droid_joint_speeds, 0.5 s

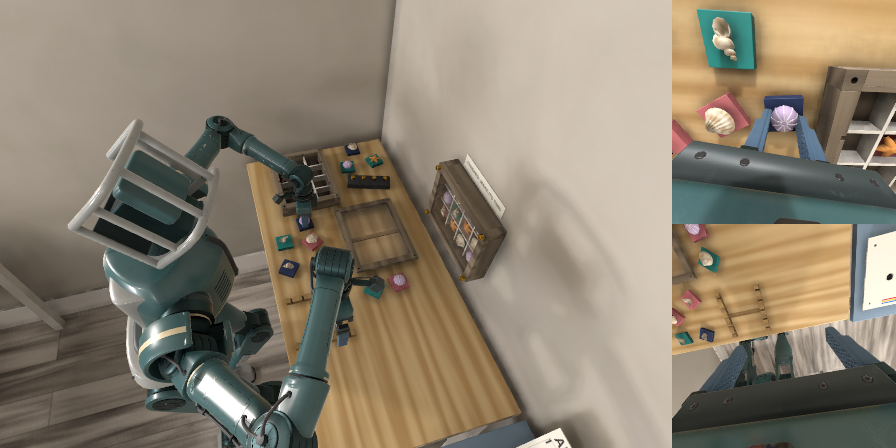R joints 131 53 -102 116 -59 98 -118, 358 -213 321, 0 0 -100, 0 -100 0, 110. L joints 72 66 -89 112 -102 79 -144, 400 306 31, -1 0 -100, 19 98 0, 35. Torso joints 352. Base. Camera 242 -619 1180, 17 60 -78, 96 -28 0

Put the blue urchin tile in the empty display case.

[0.00, 0.00, 0.00, 0.00, 0.00, 0.00, 0.00, 0.00, 0.22, 0.15, 0.19, 0.00, 0.26, 0.32, 0.10, 0.77, 0.000, 0.000, 0.000, 0.000]
